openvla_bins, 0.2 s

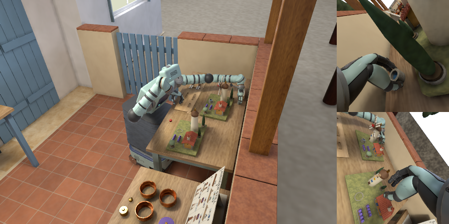R 61 -66 1620, 4 80 60, 98 -14 12, 23, tips 12 21 105, 20 57 105, 6 57 105. L 626 -89 2076, 3 90 44, 5 -44 89, 30, tips 13 -17 104, 20 -60 105, 6 -60 105. Base. Camera 1231, -4 -80 -60

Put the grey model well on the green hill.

128 128 128 128 128 128 73 128 128 128 128 128 128 128 128 128 128 120 122 128 128 128 49 128 128 128 128 128 128 128 128 128 128 128 128
